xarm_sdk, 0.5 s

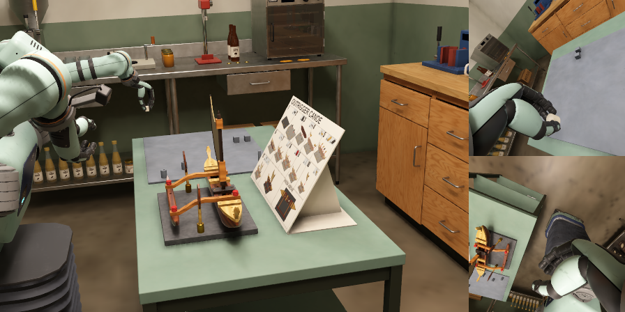R 339 -384 382, 34 93 -15, -28 -5 -96, 20, tips 13 23 105, 20 56 106, 5 56 105. L 454 621 197, 1 0 -100, -72 -69 -1, 9, tips 13 -28 105, 20 -50 105, 5 -50 105. Base. Camera 429 -1277 626, 17 93 -32, 98 -19 -5
right.set_servo_cartesian([338.9, -384.3, 382.0, -99.0, 14.0, -22.4])
right.set_gripper_position(210)
right.move_thumb(12.8, 23.0, 104.6)
right.move_index(19.8, 55.5, 105.5)
right.move_middle(5.4, 55.6, 105.4)
left.set_servo_cartesian([454.4, 621.5, 197.1, -179.2, -0.4, -46.3])
left.set_gripper_position(94)
left.move_thumb(12.8, -28.4, 104.5)
left.move_index(19.7, -49.9, 105.1)
left.move_middle(4.8, -49.8, 104.9)
base.move(0.0, 0.0, 0.0)

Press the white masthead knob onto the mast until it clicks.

right.set_servo_cartesian([339.2, -384.3, 381.9, -98.9, 14.0, -22.4])
right.move_thumb(12.4, 23.6, 104.2)
right.move_index(19.8, 55.6, 105.5)
right.move_middle(5.7, 55.5, 106.0)
left.set_servo_cartesian([470.2, 507.9, 238.5, -179.6, -0.8, -55.0])
left.set_gripper_position(0)
left.move_thumb(11.9, -34.4, 102.6)
left.move_index(19.1, -47.0, 104.4)
left.move_middle(4.7, -45.9, 103.2)
base.move(-0.1, 0.1, 0.0)
